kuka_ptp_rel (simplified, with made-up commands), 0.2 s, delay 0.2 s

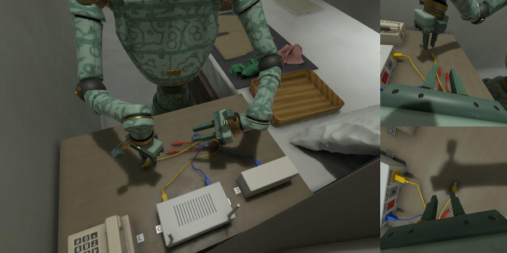R joints 40 14 -39 94 80 -137 134, 490 -133 86, 11 -2 -99, -67 -74 -6, 30. L joints 37 30 -42 89 125 -80 -51, 442 42 137, -13 -90 -42, -99 14 -1, 31. Torso joints 354. Base. Camera 799 -56 702, -57 12 -82, 17 98 2

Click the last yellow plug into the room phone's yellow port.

R: PTP_REL {A1 -0.96, A2 -0.34, A3 0.48, A4 -1.85, A5 -0.88, A6 1.36, A7 4.42}
L: PTP_REL {A1 -0.10, A2 0.10, A3 0.01, A4 0.33, A5 -0.12, A6 0.11, A7 0.15}
